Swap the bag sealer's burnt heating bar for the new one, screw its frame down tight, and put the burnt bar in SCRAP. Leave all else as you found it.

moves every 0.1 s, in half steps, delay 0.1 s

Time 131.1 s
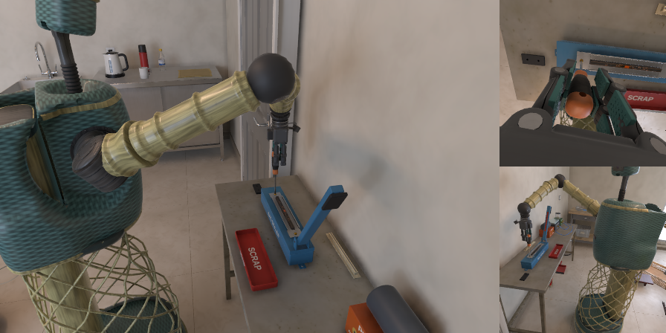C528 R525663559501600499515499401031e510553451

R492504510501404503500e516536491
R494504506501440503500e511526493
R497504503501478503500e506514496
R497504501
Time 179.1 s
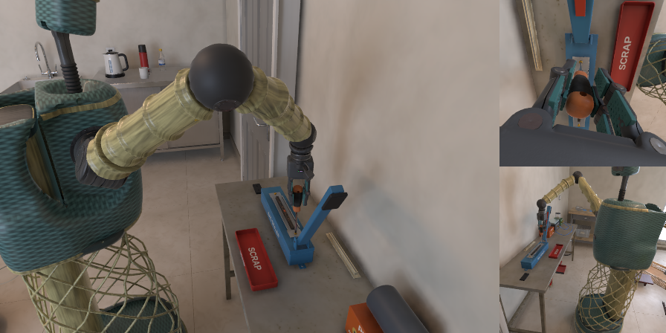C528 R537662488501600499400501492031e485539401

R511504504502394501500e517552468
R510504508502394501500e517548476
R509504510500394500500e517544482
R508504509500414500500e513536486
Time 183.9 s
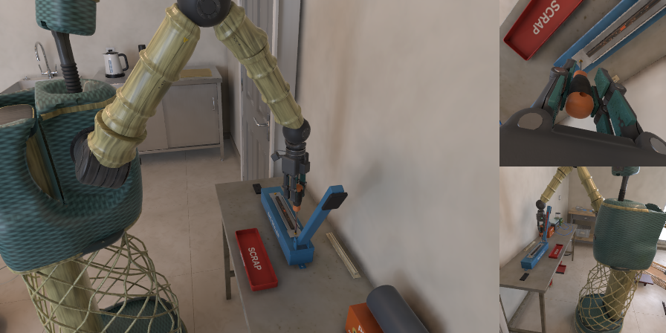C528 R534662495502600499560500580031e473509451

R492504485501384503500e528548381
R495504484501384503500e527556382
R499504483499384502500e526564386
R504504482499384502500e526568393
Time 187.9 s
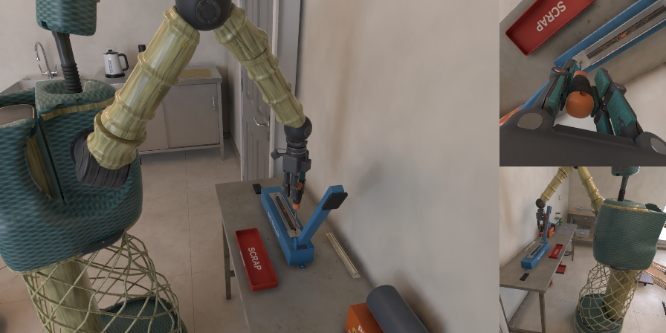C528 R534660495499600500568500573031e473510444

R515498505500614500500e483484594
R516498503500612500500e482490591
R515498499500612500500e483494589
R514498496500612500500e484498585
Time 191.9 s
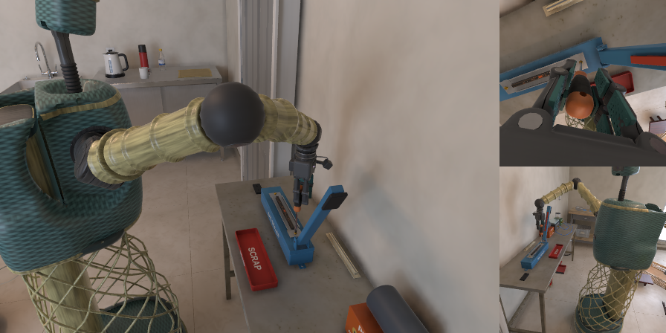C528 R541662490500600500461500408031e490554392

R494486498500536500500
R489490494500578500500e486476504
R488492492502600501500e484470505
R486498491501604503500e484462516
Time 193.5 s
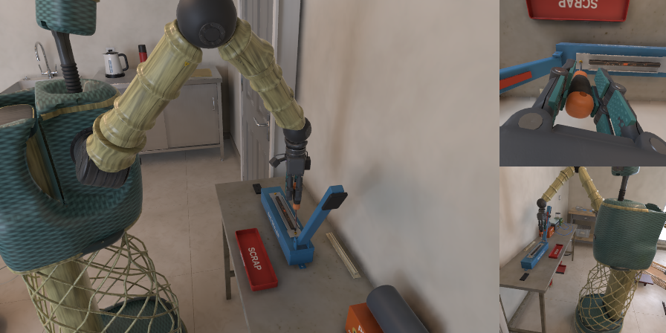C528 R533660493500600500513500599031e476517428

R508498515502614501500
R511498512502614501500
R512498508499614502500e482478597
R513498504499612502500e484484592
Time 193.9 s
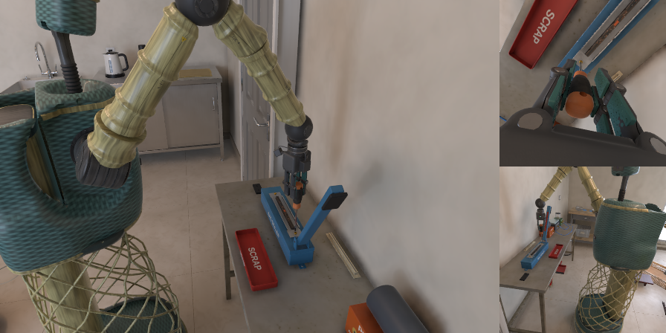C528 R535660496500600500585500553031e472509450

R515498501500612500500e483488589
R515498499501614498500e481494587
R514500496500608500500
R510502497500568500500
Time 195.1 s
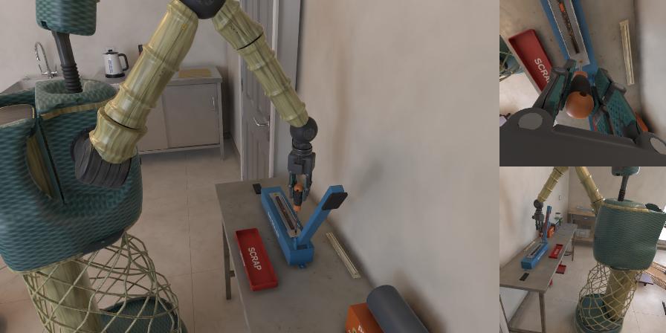C528 R538662496501600499596499471031e469507476

R484504499501384503500e523510400
R484504497501384504500e524518396
R483504494501384503500e525524390
R484504490501384503500e526530384
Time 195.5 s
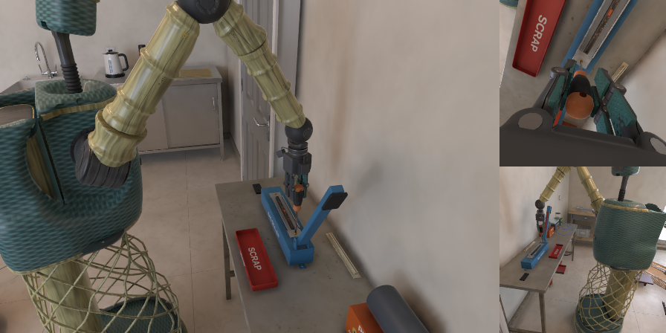C528 R535662496501600499584500555031e472508458

R487504487499384502500e529538383
R492504487499384504500
R494504485499384504500
R497504484499384502500e526562386
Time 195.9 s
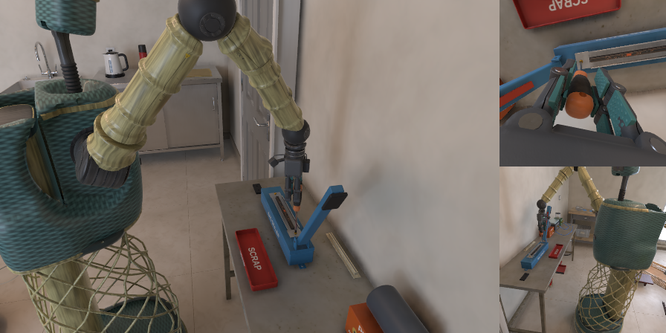C528 R533662493501600499511501599031e476514435

R499504483499384502500e526570386
R506504483501386504500
R509504486501388504500
R510504491499390502500e521568425
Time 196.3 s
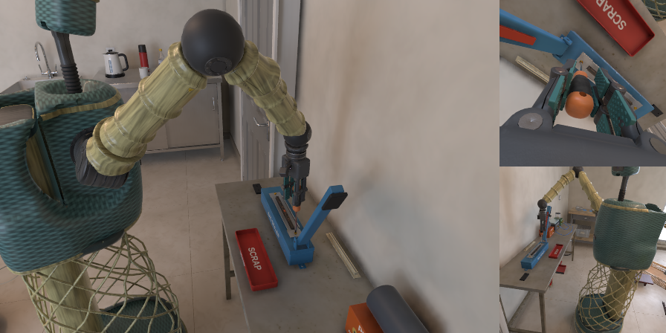C528 R534662489501600500431501573031e480527413

R511504493500392500500e520566435
R513504498500394500500e520564446
R515504501499394502500e521560456
R514504503501394503500e519556462
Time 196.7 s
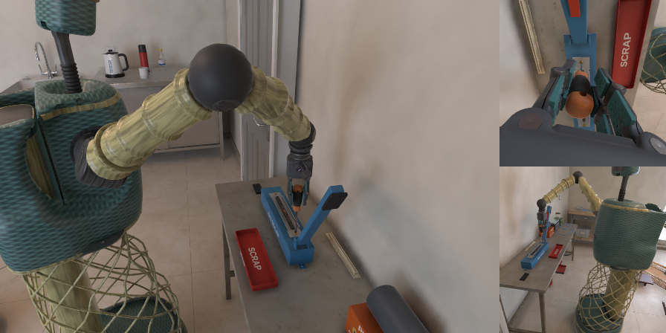C528 R537662488501600499400501500031e484540400

R511504504502394501500e515552467
R510504508501394498500e517548476
R509504511500394500500e517544482
R509504511500402500500e515536488
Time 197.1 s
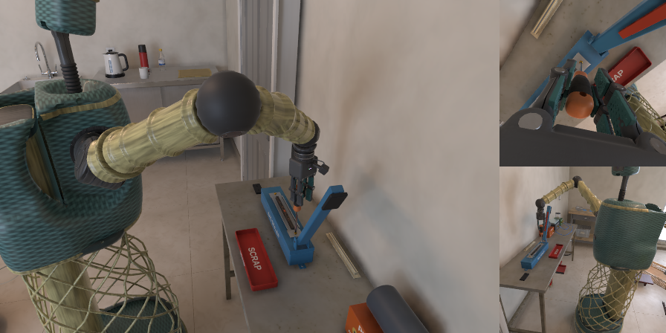C528 R540662489501600499430500428031e488550394

R504504508502438501500
R499504502502478501500
hold
hold
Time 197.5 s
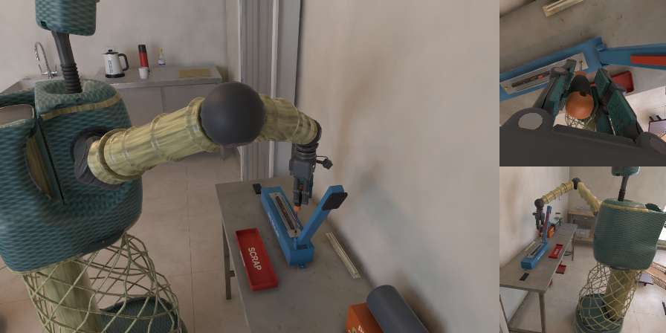C528 R541662490501600500461500408031e490554393

R499496502
R498488499499508502500
R495486496501544503500
R490490492502582501500e485476501
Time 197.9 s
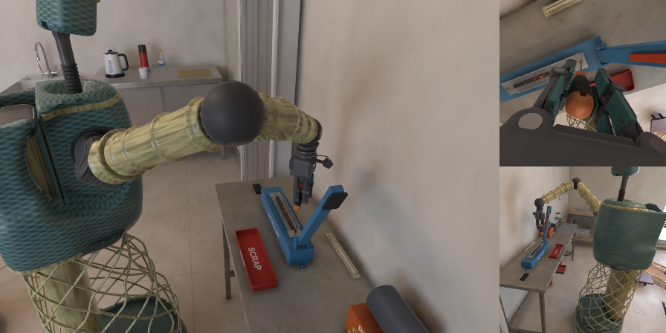C528 R541661490500600500455500411031e489554393

R487492494500600500500e485468508
R485496493499604502500e484460516
R487498496499604502500e484456522
R484500497499604502500e484454528
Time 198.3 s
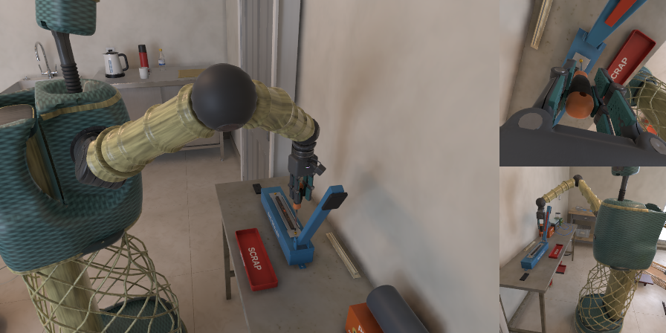C528 R538660488500600500406500467031e486547394

R485498501500604500500e484450535
R484498505500604500500e483446543
R485498508499604502500e483444551
R488498511499606502500e483442562
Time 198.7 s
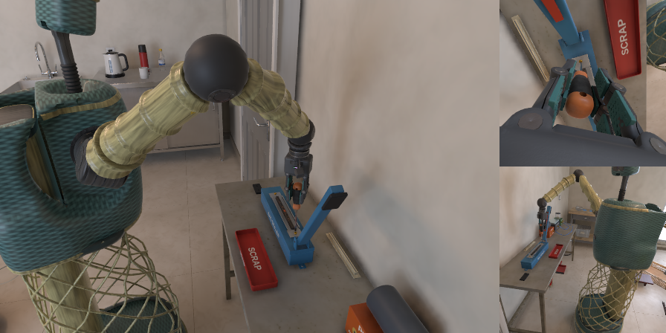C528 R535660489500600500410500544031e482536402

R489498513502608501500e481440569
R491498514502612501500e479438580
R495498515499614502500e481442588
R499498516499614502500e481446595
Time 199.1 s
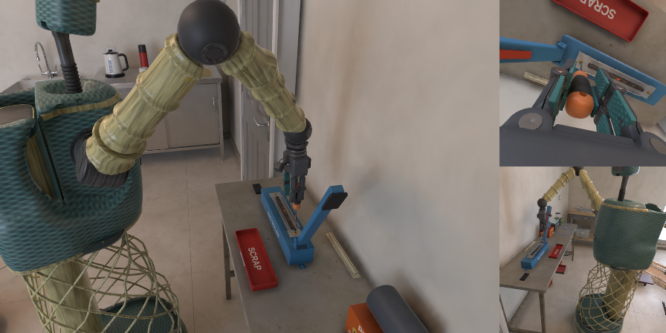C528 R533660491500600500474500597031e478523417

R501498517500614500500e479452599
R505498516500614500500
R508498515502614501500
R511498512502614501500e481472595
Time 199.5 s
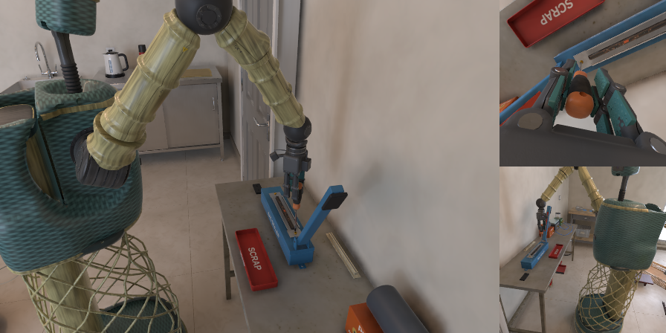C528 R533660495500600500558501582031e474512440

R514498509500612500500e482480591
R515498505500612500500
R515498501502614501500
R513498498502614501500e484494585
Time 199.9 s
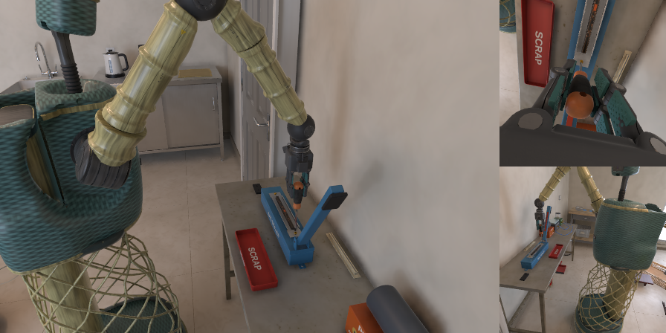C528 R537660496500600500600500508031e470507461

R512500496500602500500e487498576
R508502496500560500500
R503504499500518500500
R501504498
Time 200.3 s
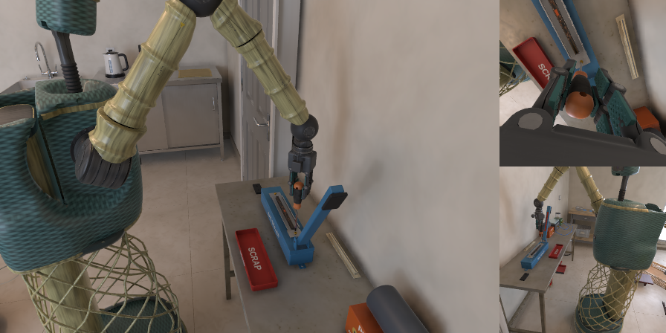C528 R539660496500600500587500450031e467506476

R500506500
R499510502
R497510501500490500500
R490506503500448500500
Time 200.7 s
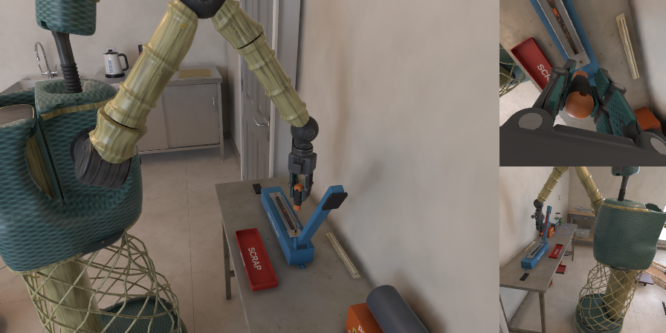C528 R539662496500600500587500451031e468507476

R484504503500404500500e516504427
R483504501500386500500e521508408
R484504499501384503500e524512398
R484504497501384503500e525520394
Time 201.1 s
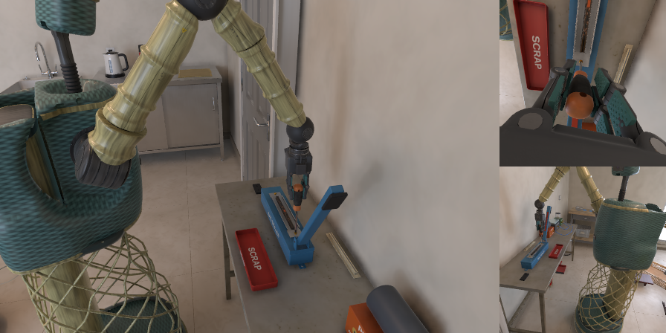C528 R536662496501600499598499519031e470507465

R483504494499384502500e525526390
R484504490501384503500e526534384
R488504485501384503500e529540383
R492504485499384502500e529548383
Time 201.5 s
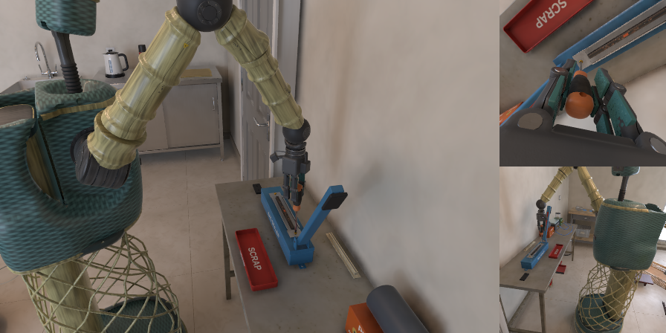C528 R533662494501600499548500588031e474511445

R495504484499384502500e528558385
R499504483499384504500e527564389
R503504484499384504500e527570395
R507504485499386502500e526572405
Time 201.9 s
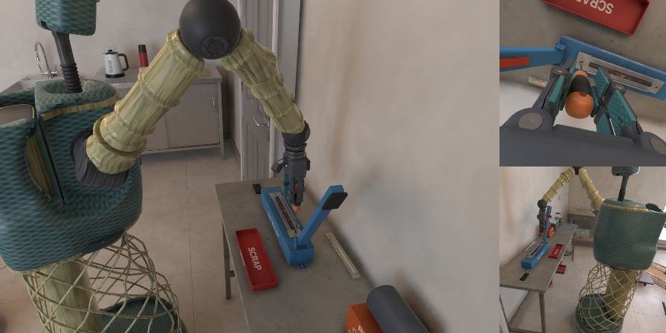C528 R533662491501600499463501593031e479521422

R508504488499390502500e522570417
R510504491499392502500e519566431
R513504494500394500500e519562443
R513504498500394500500e520560454
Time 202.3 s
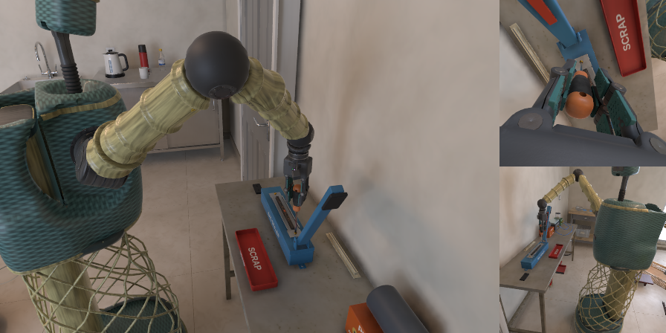C528 R535662488501600500407501536031e483535404

R515504501500394500500e519556462
R514504503500394500500e519554468
R513504504500394500500e517550474
R512504508500394500500e517546480
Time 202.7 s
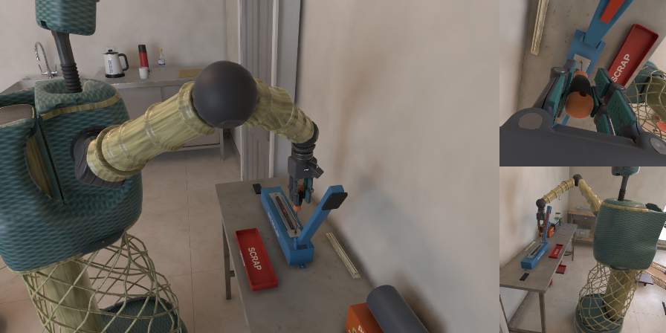C528 R539662489501600500409500458031e486546396

R509504510500394500500e517542487
R507504511500408500500e514534490
R503504505500448500500
hold
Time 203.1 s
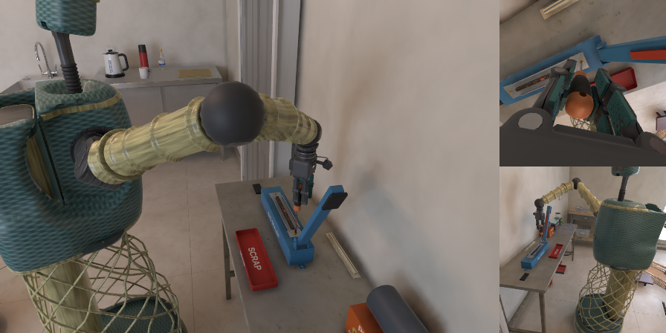C528 R541662491500600500458500409031e490554393

R500504500500496500500
hold
hold
R498492499
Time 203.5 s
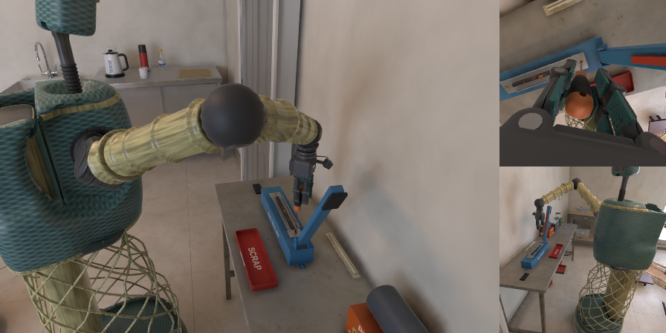C528 R541662491500600500461500408031e490555392

R498478499
R496468501
R485464501497500495500e487492487
R441458495487504475500e476506464
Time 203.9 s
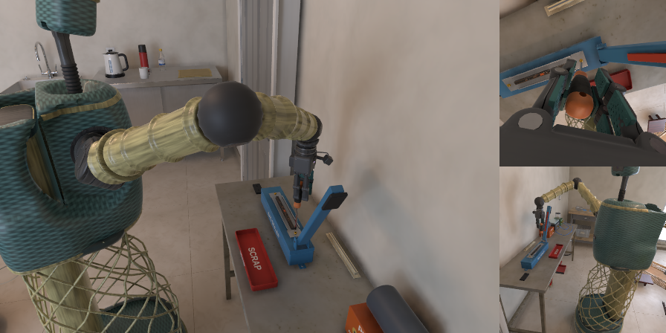C528 R540657490501600500461500408031e488554392

R396450488476508454500e469496462
R391464472470516450500e469464492
R410492455470526458500e479442525
R434518444470532469500e494446542
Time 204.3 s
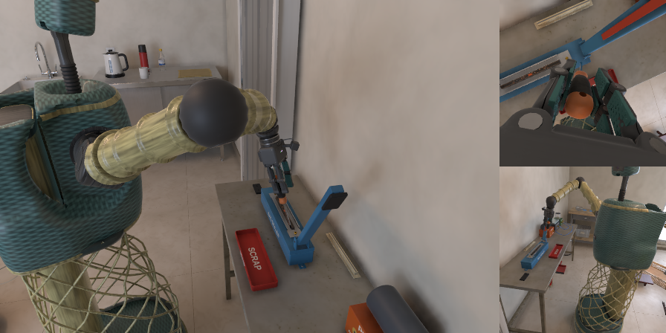C528 R521649485531593482453498412031e482551386

R452530435473534474500e509454556
R464536431474536476500e519466561
R471538431474536476500e529480565
R479542432475536479500e534492562
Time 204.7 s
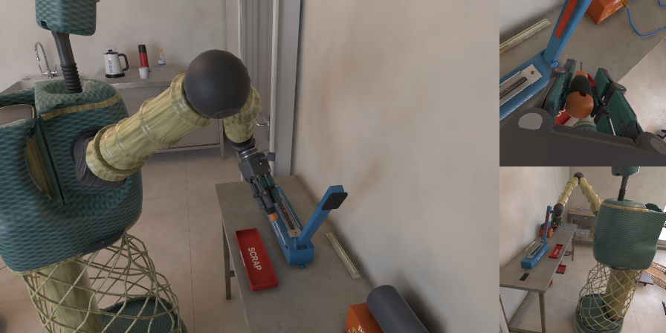C528 R511656471541580455431495428031e483541396

R488546428477534480500e534492567
R500550426479534480500e536498567
R509552423480532483500e538516549
R522554421484528486500e533532520
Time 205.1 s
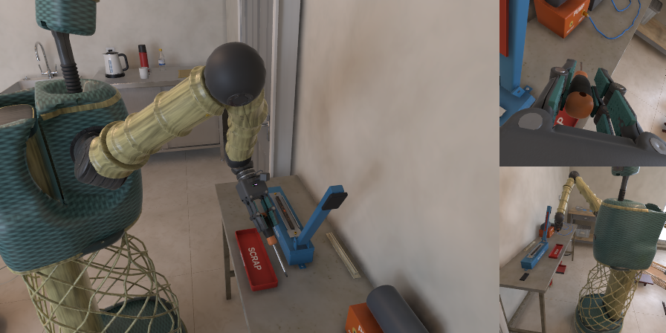C528 R509666455538564433415496448031e490540409

R536558417487524487500e530544499
R551560418492518491500e521546482
R562558422496510494500e511542468
R571556429501506498500e505540461
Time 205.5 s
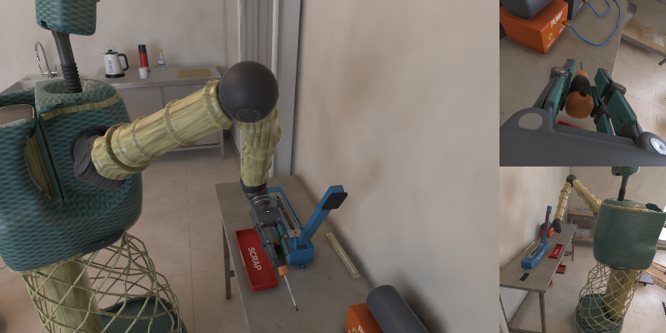C528 R519679437531556423407500462031e496549410

R574556432e503538461
R558554448504500501500
R534550469
R513548494e523534508
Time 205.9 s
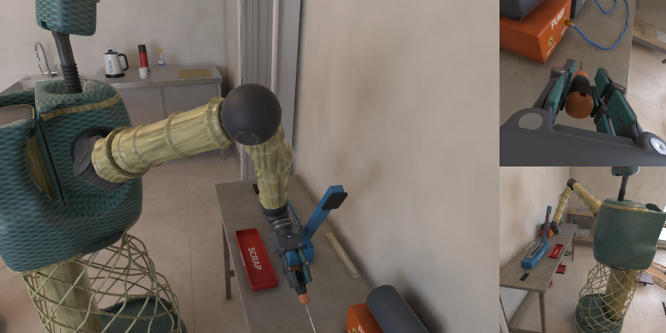C528 R532691424529558423407500465031e498557403

R497548514e531540521
R490550522e533538532
R490554522e531542532
R494556519e526544522
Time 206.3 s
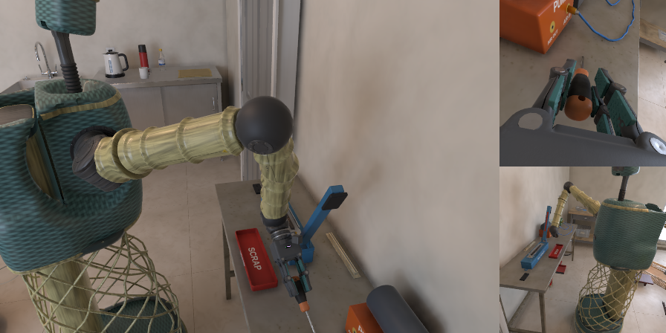C528 R532702427530556423407500464032e504565408

R495554515e523542518
R495544509
R497532509
R498520506
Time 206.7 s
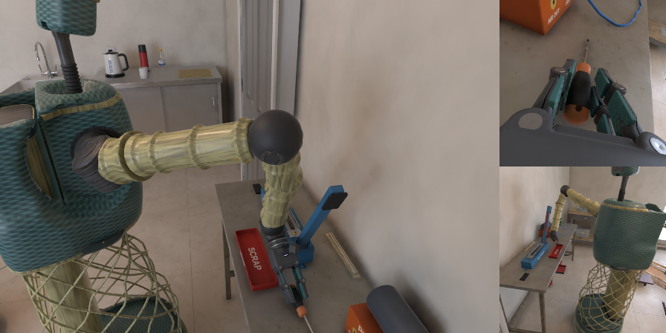C528 R531713430530556423407500464032e510574414

R499512504502500501520
hold
hold
hold
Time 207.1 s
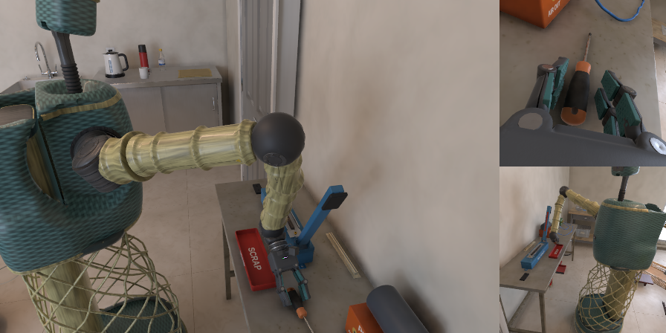C528 R531715431529557423407500464052e512576417

hold
hold
R498484499500500500508e492492485
R495466503500500500514
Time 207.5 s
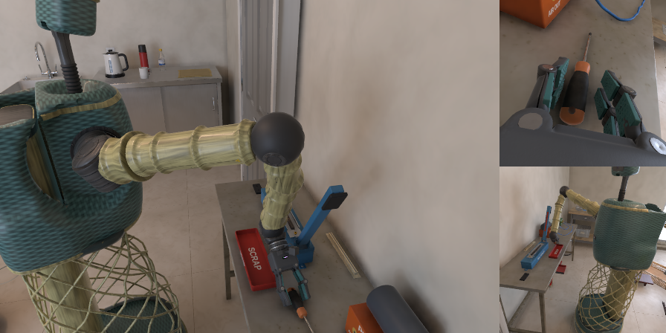C528 R531715431529557423407500464052e512576416

R483444513
R470430532e481452500
R453436558498502499500e495464521
R442452578e509478547
